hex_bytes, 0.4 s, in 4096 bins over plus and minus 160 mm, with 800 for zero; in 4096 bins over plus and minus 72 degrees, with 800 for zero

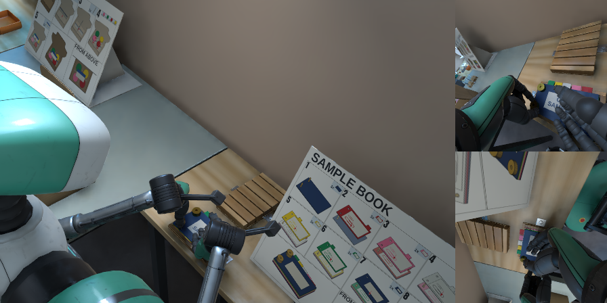R 2 936 776, -23 27 94, 7 96 -26, 17, tips 15 31 125, 21 63 125, 4 63 125, -12 63 121, -28 65 110. L -73 961 811, 0 100 0, -2 0 -100, 6, tips 15 -31 125, 16 -60 126, 6 -43 72, -10 -41 64, -21 -40 57. Base. Camera 1000, 3 68 74, 100 -4 0

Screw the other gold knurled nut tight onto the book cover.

800800800800800800CF0800800800800800800800800800800800800800800800803815800806803D2FFFF7F580D8068008008008017FC7CA8017FF7CF7FD7FF7DF800800800
